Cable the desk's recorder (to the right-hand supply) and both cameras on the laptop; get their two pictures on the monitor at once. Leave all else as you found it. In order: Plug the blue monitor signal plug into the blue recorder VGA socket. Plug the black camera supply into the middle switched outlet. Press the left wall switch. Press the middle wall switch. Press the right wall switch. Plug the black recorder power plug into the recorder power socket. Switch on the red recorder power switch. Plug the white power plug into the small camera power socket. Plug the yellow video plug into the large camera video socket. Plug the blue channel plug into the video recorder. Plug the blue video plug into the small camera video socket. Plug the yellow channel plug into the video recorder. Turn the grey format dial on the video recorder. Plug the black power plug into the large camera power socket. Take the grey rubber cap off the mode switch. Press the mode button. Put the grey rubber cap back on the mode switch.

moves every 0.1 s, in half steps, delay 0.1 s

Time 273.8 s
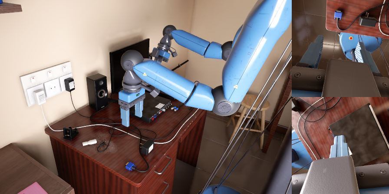C529 R512613522464589472438500579000e603573501 L490620419500600500558500581068e563584398

hold
hold
R499502499 L499502499
R500508500e500510500 L500510500e500510500
R501520499e500524500 L500520500e500524500
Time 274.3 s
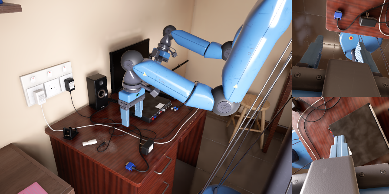C529 R512614522464589472439500579000e603573501 L489620419500600500558500581068e563584398

R503530500e501534499 L500530500e500534500
R500540500e501538499 L500540500e501538499
R499550501e501540499 L500550500e504540498
R500548500e501540499 L500548500e504540498
R500540500e501540499 L500540500e503540500
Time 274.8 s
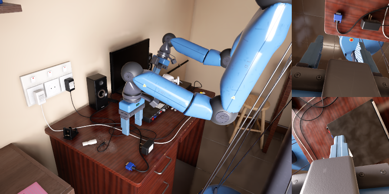C529 R512625522464589472439500579000e603582501 L490631419500600500558500581068e563593398

R500536500e500540500 L501538499e500540500
R501538499e500540500 L503538500e501540499
R500540500e501540499 L501540501e501540499
R500542500e500540500 L500540500e500540500
R500538500e500540500 L500538500e500540500
